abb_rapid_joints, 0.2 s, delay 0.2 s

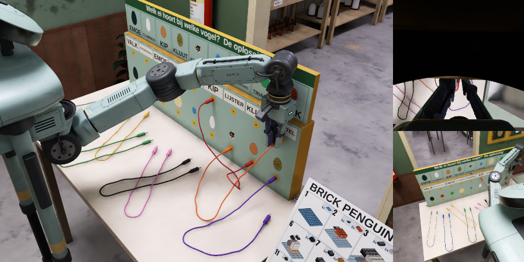R joints 14 112 85 51 -101 -106 -69, 715 -417 227, 6 0 -100, 4 -100 0, 12. Torso joints 603. Base. Camera -57 -990 922, 52 63 -58, 77 -64 0
MoveAbsJ [13.7,111.7,85.2,51.1,-101.3,-105.7,-69.5], vmax, fine, tool0;
g_MoveTo 12.4;
Set_torso [603.4];
Set_base [0.0,0.0,0.0];

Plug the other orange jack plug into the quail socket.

MoveAbsJ [13.6,111.7,85.8,50.8,-99.9,-104.7,-69.1], vmax, fine, tool0;
g_MoveTo 0.0;
Set_base [0.1,0.0,0.0];
